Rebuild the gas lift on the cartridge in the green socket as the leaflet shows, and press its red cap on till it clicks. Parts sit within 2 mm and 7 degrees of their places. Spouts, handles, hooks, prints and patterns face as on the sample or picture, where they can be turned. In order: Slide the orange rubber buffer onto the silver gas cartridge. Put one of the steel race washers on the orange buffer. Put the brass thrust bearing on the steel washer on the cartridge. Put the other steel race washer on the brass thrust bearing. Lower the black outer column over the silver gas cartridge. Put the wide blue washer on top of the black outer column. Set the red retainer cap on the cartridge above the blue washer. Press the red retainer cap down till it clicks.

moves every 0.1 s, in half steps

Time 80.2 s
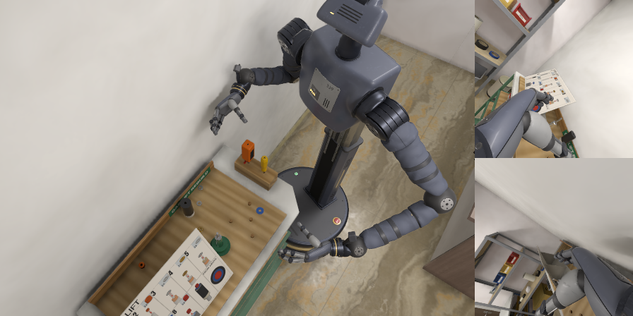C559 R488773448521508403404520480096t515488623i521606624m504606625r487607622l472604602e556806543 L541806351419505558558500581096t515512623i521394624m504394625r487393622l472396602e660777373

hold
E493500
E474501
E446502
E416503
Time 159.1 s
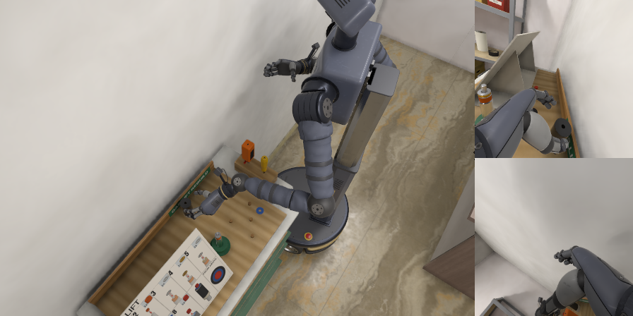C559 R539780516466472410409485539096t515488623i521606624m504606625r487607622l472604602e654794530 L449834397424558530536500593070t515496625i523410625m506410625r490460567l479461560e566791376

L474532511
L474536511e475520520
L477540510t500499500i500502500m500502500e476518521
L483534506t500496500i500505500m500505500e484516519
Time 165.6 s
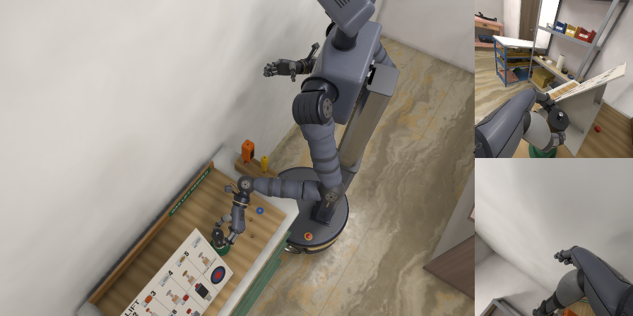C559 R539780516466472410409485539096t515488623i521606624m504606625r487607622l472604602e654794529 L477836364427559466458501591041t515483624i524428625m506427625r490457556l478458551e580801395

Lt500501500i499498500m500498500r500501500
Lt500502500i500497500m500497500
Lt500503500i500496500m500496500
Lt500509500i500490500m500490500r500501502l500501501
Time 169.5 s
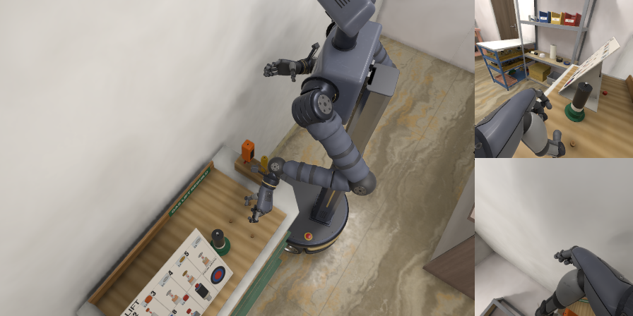C559 R539780516466472410409485539096t515488623i521606624m504606625r487607622l472604602e654794529 L505838389436576489484501599028t516483608i516423609m506457573r490460566l479461559e605786394

L555556551505524478500t500494499i501506498m500500497r500500497l501500497e507466462
L551566545502522479500t500501499i500500499m500500499r500500499l501500500e499478471
L543574537501518483500t501502499m500500502r500500502e499494493
L531580530500514489500t500503499r500500502l500500502e495512507
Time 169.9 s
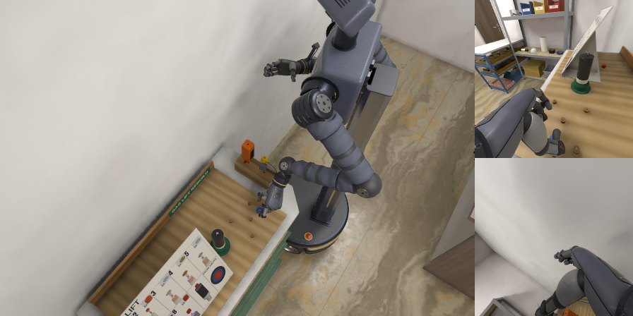C559 R539780516466472410409485539096t515488623i521606624m504606625r487607622l472604602e654794529 L516852399448585500500501600027t516482607i516424607m506457573r490460565l479461559e606781390

L520576519500508494500e491520511
L510558508
L503536503501500498500
L500518500
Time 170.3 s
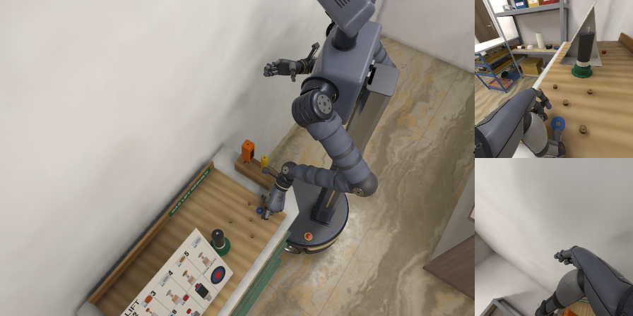C559 R539780516466472410409485539096t515488623i521606624m504606625r487607622l472604602e654794530 L519865402450587501504500600028t516483606i516423607m506456574r490460566l479461559e604785393

hold
hold
hold
hold
L498510499
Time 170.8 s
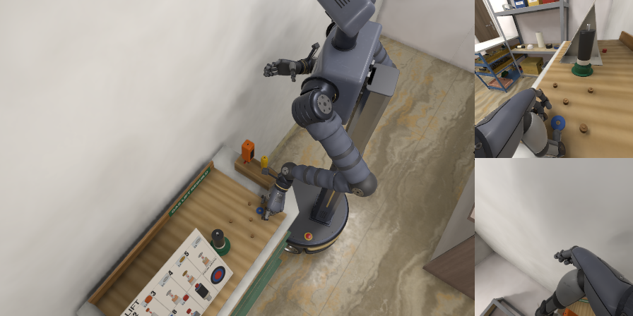C559 R539780516466472410409485539096t515488623i521606624m504606625r487607622l472604602e654794530 L519866402450587502504500600028t516483606i516423607m506456574r490460566l479461559e604786393

L496520500
L494524500
L496520500t501496500i501504500
L500512500t501495500i501505500
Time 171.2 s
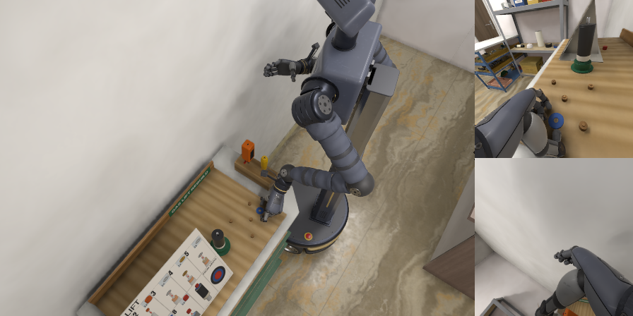C559 R539780516466472410409485539096t515488623i521606624m504606625r487607622l472604602e654794530 L518871402450587502504500600027t516482606i516424607m506456574r490460566l479461559e602788394

L502506501
Li500505500
Lt500498500i500505500
Li500505500
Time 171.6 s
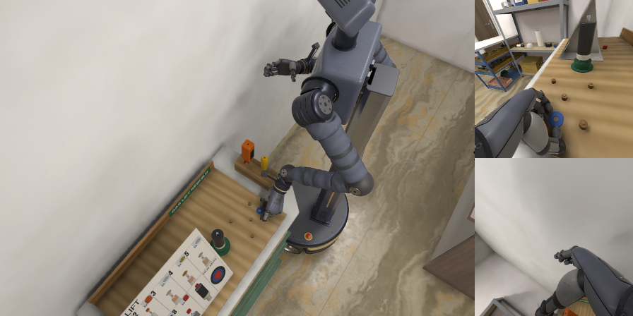C559 R539780516466472410409485539096t515488623i521606624m504606625r487607622l472604602e654794530 L518871402450587502504500600020t518478606i517431607m506456574r490460566l479461559e602788394

Lt499503500i501505500
Li501505500
Li501505500
Li500505500
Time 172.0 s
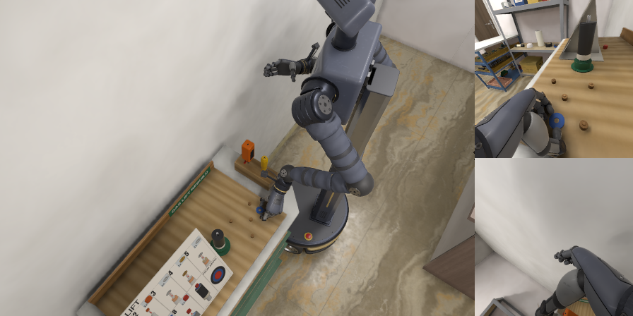C559 R539780516466472410409485539096t515488623i521606624m504606625r487607622l472604602e654794530 L518871402450587502504500600018t518480606i518437608m506456574r490460566l479461559e602788394

L499500502i500505500
L499492502t499499500i500501500
L499480502t499495499i500502498m500500498r500500499l500500499e502490490
L498464499t500494499i501503498m500500497r500500497l500500497
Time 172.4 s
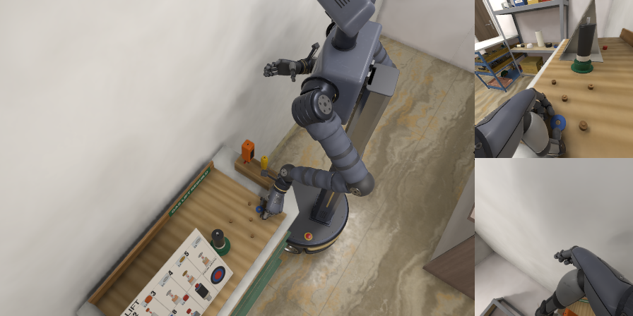C559 R539780516466472410409485539096t515488623i521606624m504606625r487607622l472604602e654794530 L518869402451587502504500600016t517479606i518440607m506456574r490460566l479461559e603787393

L495452496t500494499i501504498m500500497
L488434487500498500500t501496501i500503502m500500502r500500502l500500501
L477416478500494500500t501496501i500503502e504478474
L464414466500490500500t501496501i500503502e491486470
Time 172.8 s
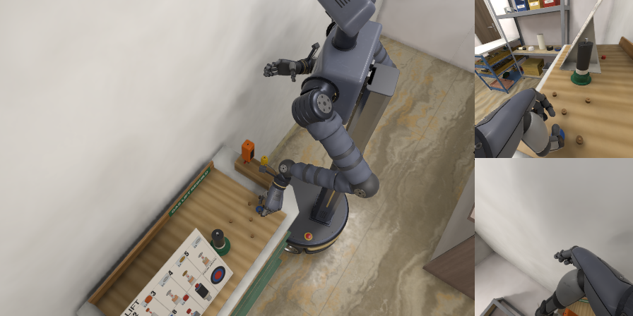C559 R539780516466472410409485539096t515488623i521606624m504606625r487607622l472604602e654794529 L515855399451587501501500600008t517473606i519444608m506457574r490460566l479461559e604783389

L454420453500486500500t500495500i500505500e480498475
L445428443500482500500t500495500e468510478
L440436441500482500500t500495499e457518478
L437442437500482500500t500495500e448520479
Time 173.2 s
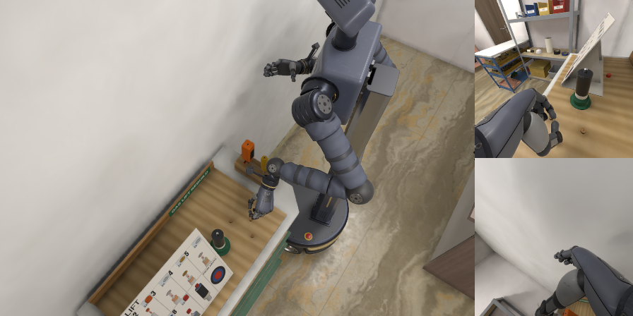C559 R539780516466472410409485539096t515488623i521606624m504606625r487607622l472604602e654794530 L506841389451587496491500600000t518468607i519448608m506457574r490460566l479461559e598784384

L434446434497482501500t500495500e442522478
L435450432497484501500t500496500i500501500e436518476
L435456432500488500500t500496500e437512474
L443466440500492500500t500496500e446506478
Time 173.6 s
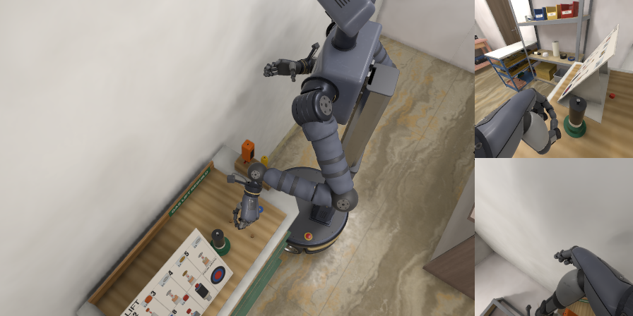C559 R539780516466472410409485539096t515488623i521606624m504606625r487607622l472604602e654794529 L490828373452587489478500598000t518462607i519448608m506457574r490460566l479461559e584788379

L454480453t500495500e457502483
L473498472t500499498i500503498r500500499
L488514487t500498498i501504498m500500498r500500497l500500498
L496514494m500500497
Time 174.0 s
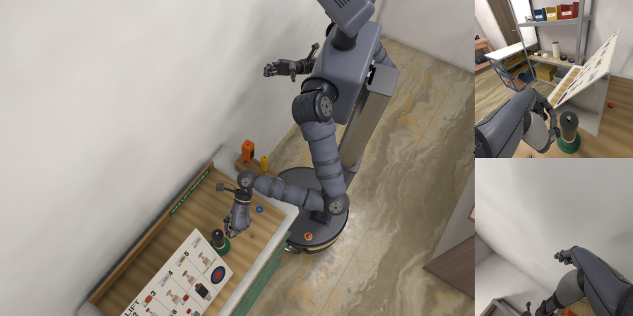C559 R539780516466472410409485539096t515488623i521606624m504606625r487607622l472604602e654794529 L483827366452587488477500597000t517460606i519449608m506457574r490460565l479461559e578788377

Lm500500497r500500497l501500497
Lm500500497r500500498l501499498
Lm500500497r500499498l500499498
L502500501i500502498
L504492506t500503501i499496500m499500500r499500500l500500501
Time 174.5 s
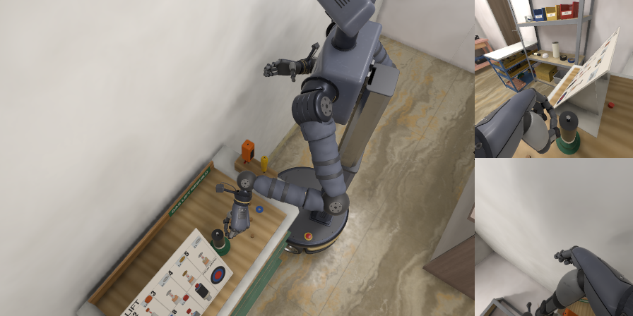C559 R539780516466472410409485539096t515488623i521606624m504606625r487607622l472604602e654794529 L483828365452587488477500597000t517460606i519449608m506456569r491459562l479460555e579788377

L510484513t498513502i498484501m500500502r499500502l500501502
L525492528t498520501i497478500m500499504r500501503l501502503e519498506
L542510545500502500500t499519499i498479499r500501503e536496513
L556526559500508500500t499511499i498489499m500500503r500500502l500500502e553492519
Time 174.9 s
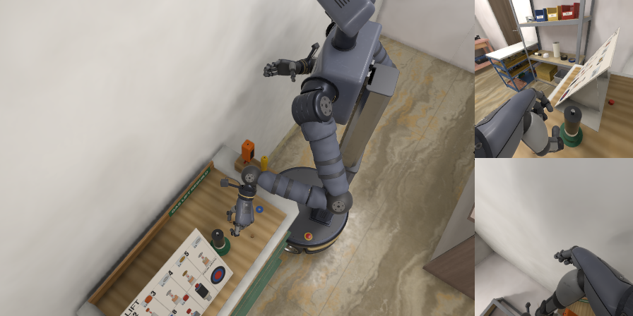C559 R539780516466472410409485539096t515488623i521606624m504606625r487607622l472604602e654794529 L487826370452587488477500597017t516476608i517431608m506456572r490460564l479461558e583788378

L563536567500514500500t500504499r500500502e562488523
L566542570500518500500i500499500e566480523
L566546570500518500500e563476521
L563552567500520500500e557474519
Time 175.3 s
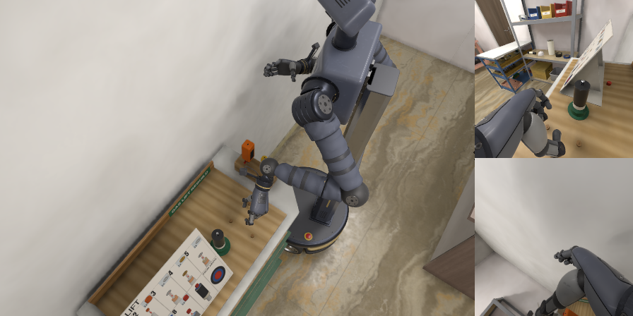C559 R539780516466472410409485539096t515488623i521606624m504606625r487607622l472604602e654794529 L501834385451587493487501599027t516482606i516424608m506456574r490460566l478461559e596784383

L560558564502522501500e549476518
L557566560502520501500e539484520
L552574554500516500500e526496521
L538582539501512498500e511508522
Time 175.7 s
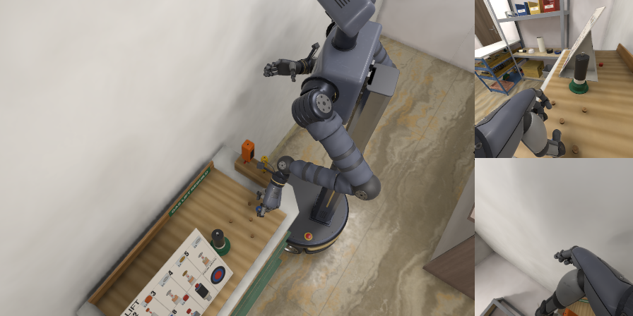C559 R539780516466472410409485539096t515488623i521606624m504606625r487607622l472604602e654794530 L515850400450587501503501600028t516482606i516423608m506456574r490460566l478461559e605781388

L524584527503508499500e500518522
L512568513e493520517
L507548505500502500500
L502524501
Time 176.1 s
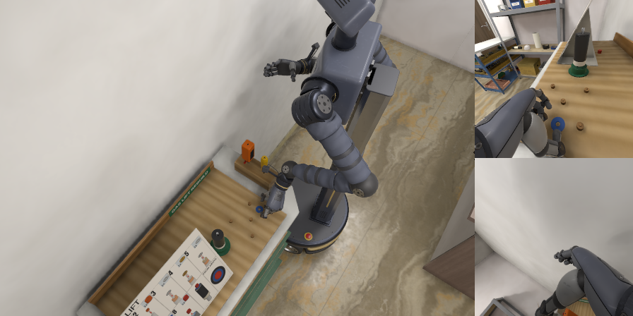C559 R539780516466472410409485539096t515488623i521606624m504606625r487607622l472604602e654794530 L518864404450587504507500600028t516482606i516423608m506456574r490460566l478461559e604785392

hold
L500500500
hold
hold
L496510498
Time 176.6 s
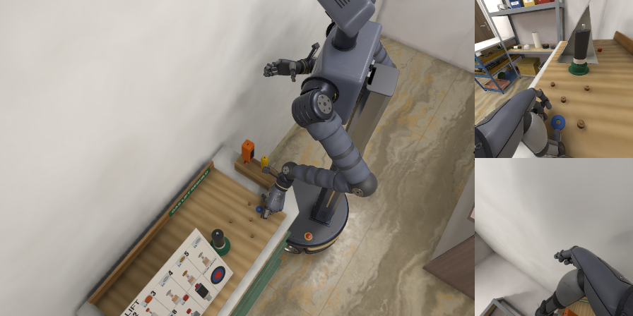C559 R539780516466472410409485539096t515488623i521606624m504606625r487607622l472604602e654794530 L519866404450587504508500600028t516482606i516423608m506456574r490460566l478461559e604785392

L494522498
L496526500
L497526501
L498516499
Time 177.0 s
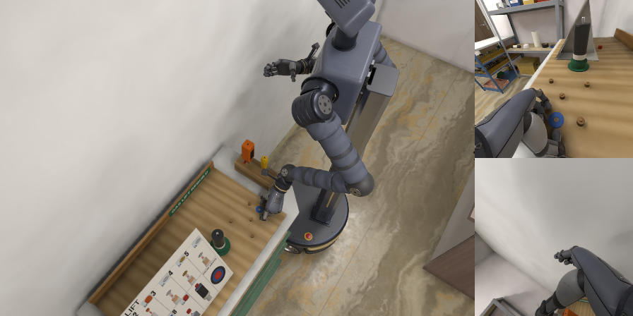C559 R539780516466472410409485539096t515488623i521606624m504606625r487607622l472604602e654794530 L517871404450587504508500600027t516482606i516423607m506456574r490460566l478461559e602788394

L500508500
Lt500501500
hold
Lt500498500i500503500
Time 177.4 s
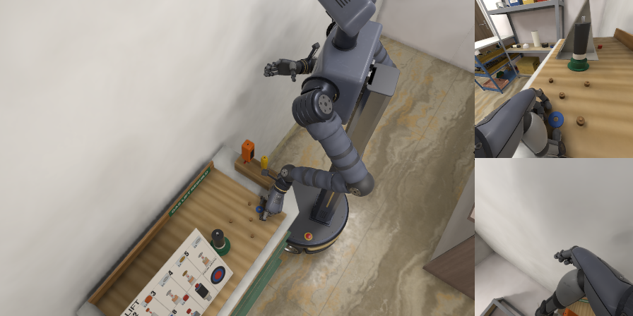C559 R540780516466472410409485539096t515488623i521606624m504606625r487607622l472604602e654794530 L518871404450587504508500600027t516482606i517423607m506456574r490460566l478461559e602788394

L500506500t500496500i500505500
hold
Lt500496500i500505500
L499504497t500496500i500504500
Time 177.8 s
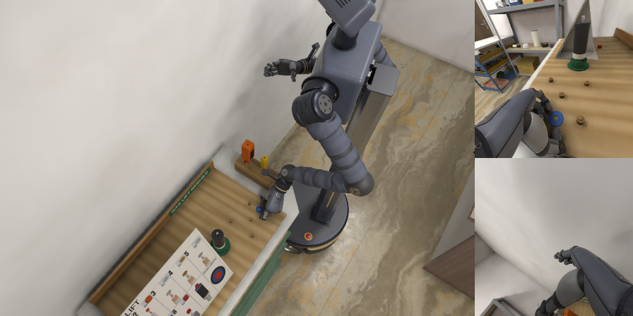C559 R540780516466472410409485539096t515488623i521606624m504606625r487607622l472604602e654794529 L518871404450587504508500600023t517481606i517428607m506456574r490460566l478461559e602788394

Li501504500
Lt499501501i500504501
Li501504501
Lt499502500i500504500
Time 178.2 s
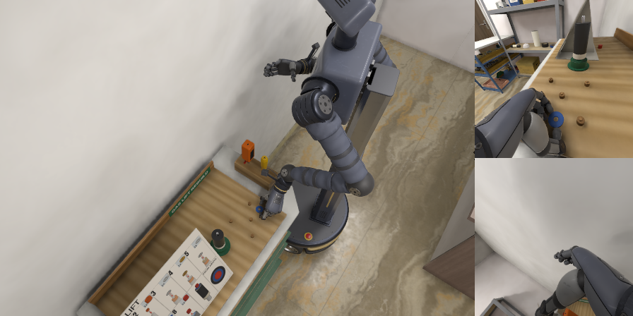C559 R539780516466472410409485539096t515488623i521606624m504606625r487607622l472604602e654794530 L518871404450587504508500600020t517480606i518434608m506456574r490460566l478461559e602788394

Li501505500
Li500505500
Li500505500
L500502500i500505500
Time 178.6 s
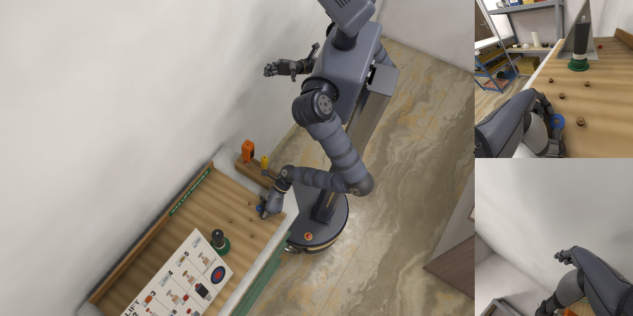C559 R539780516466472410409485539096t515488623i521606624m504606625r487607622l472604602e654794530 L517871403450587504508500600019t517481606i518438608m506456574r490460566l478461559e602788394

Li500505500
L499500502t499499500i500501499
Lt500495500i501503498m500500498r500499498l501500499
Lt500493499i501506497m500500497r500500497l501500497
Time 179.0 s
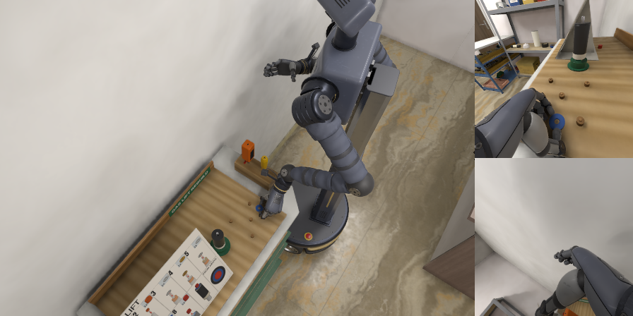C559 R539780516466472410409485539096t515488623i521606624m504606625r487607622l472604602e654794530 L517871404450587504508500600018t517480607i518438608m506456573r490460565l479461559e602788394

Lt500495499i501506497m500500497r500500497
L501502498i501508495m500500497r500500497l501500497
Lt499496498i502510495m500500497r500500497
Lt499495498m500500497r500500497l500500498
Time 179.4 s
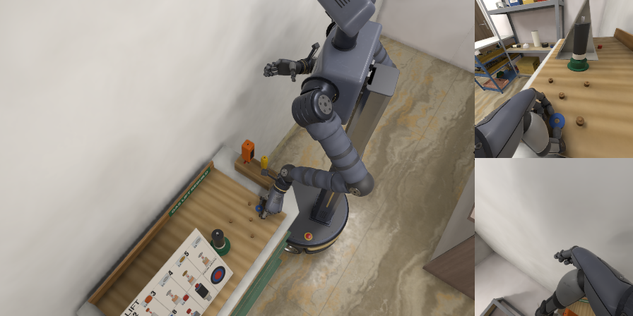C559 R539780516466472410409485539096t515488623i521606624m504606625r487607622l472604602e654794530 L517871404450587504508500600017t518479607i518437609m506456569r490460561l479461555e602788394

L501500498m500500497r500500497l500500498
L501496498t499495497m500500497l500500498
L501492498i502510495m500500497r500499497l500499498e499496493
L500488500t499498497i501507496m500500497
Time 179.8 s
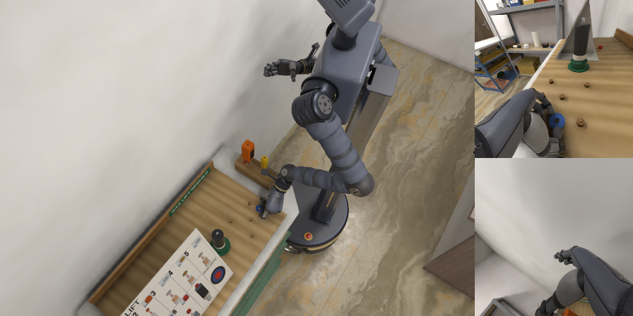C559 R539780516466472410409485539096t515488623i521606624m504606625r487607622l472604602e654794530 L518870404450587504508500600017t517478608i518437609m506456565r490460559l479461553e602787393

L500486500t499500497i501505497m500499498l500499499
L500486500i501506497r499498499l500499499
L500490500m500500501l500499500
Lr500499500
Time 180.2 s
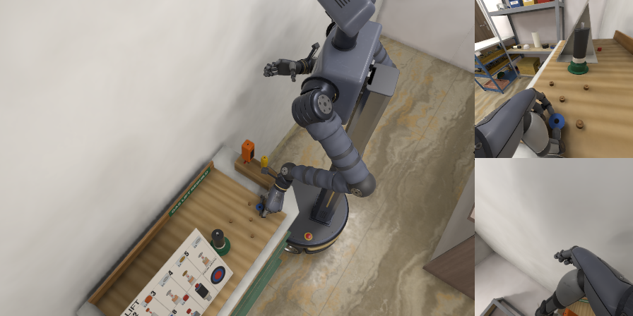C559 R539780516466472410409485539096t515488623i521606624m504606625r487607622l472604602e654794530 L518867404450587504508500600018t516480606i518437608m506456564r490458557l478459552e603786393

hold
hold
L500490500
L500476500
L498464499
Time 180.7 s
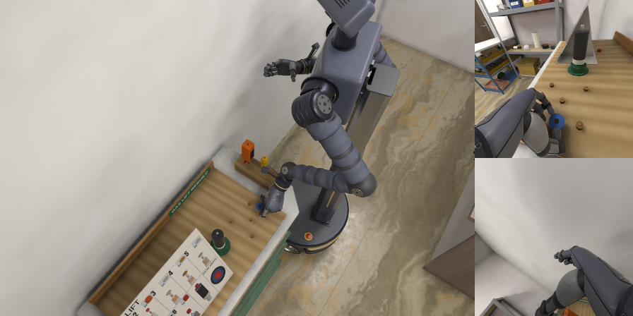C559 R539780516466472410409485539096t515488623i521606624m504606625r487607622l472604602e654794530 L518866404450587504508500600018t516480606i518437608m506456565r490458557l478459552e604785392

L495454496500498500500e506484485
L486436486500496500500e503480477
L476420475500492500500e499482476
L464418461500488500500e489490478
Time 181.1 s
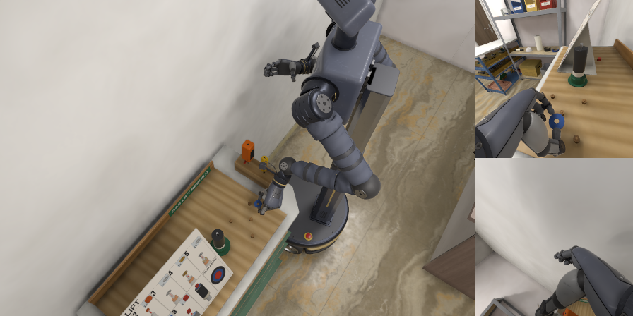C559 R539780516466472410409485539096t515488623i521606624m504606625r487607622l472604602e654794530 L515851400450587502504500600018t516480606i518437608m506456565r490458557l478459552e605781388

L453426451500484500500t500499500e477502478
L444436441500482500500e464514481
L440444436500480500500e456522482
L437448433500480500500e445526482
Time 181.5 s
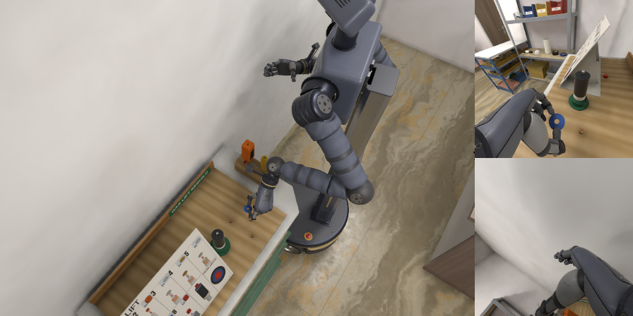C559 R539780516466472410409485539096t515488623i521606624m504606625r487607622l472604602e654794529 L503837388451587496491500600018t516480607i518438608m506456565r490458557l478459552e598784383

L437452431498480499500i501504498r500500501e438526481
L436458430498482499500e433522479
L437462431499486502500e437514479
L446472441499492502500e448506479
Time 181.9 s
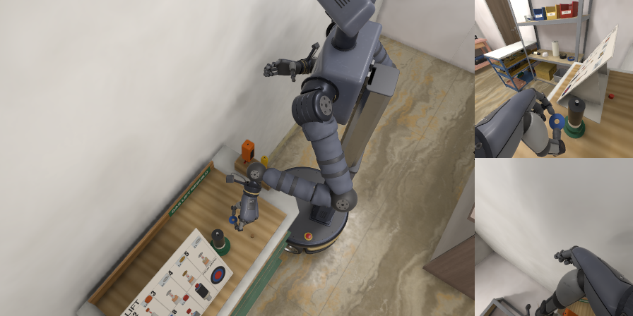C559 R539780516466472410409485539096t515488623i521606624m504606625r487607622l472604602e654794530 L491828374452587490479500598018t516480607i518438608m506456565r490458558l478459552e584788379

L459486453498496499500e461502484
L475504470e477502493
L488518487e491502501
Le497502501
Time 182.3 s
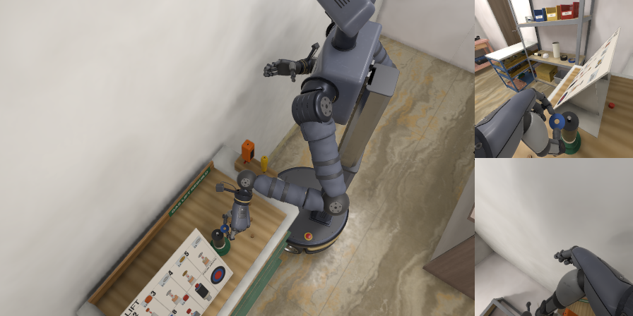C559 R539780516466472410409485539096t515488623i521606624m504606625r487607622l472604602e654794529 L483827365452587488477500597018t516480607i518438608m506456565r490458558l478459552e578788377

L500504500
hold
hold
L491500496
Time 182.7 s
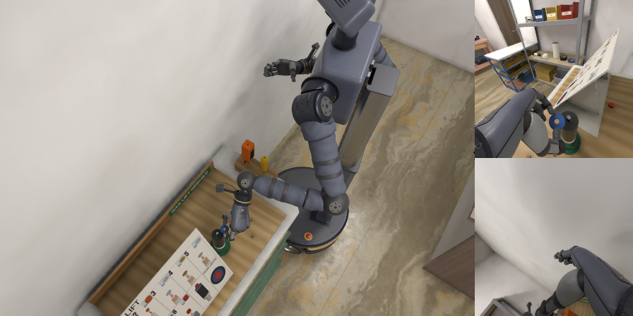C559 R539780516466472410409485539096t515488623i521606624m504606625r487607622l472604602e654794529 L483828365452587488477501597018t516480607i518438608m506456565r490458558l478459552e578788377

L480500492
L472502489
L472506489
L480510492
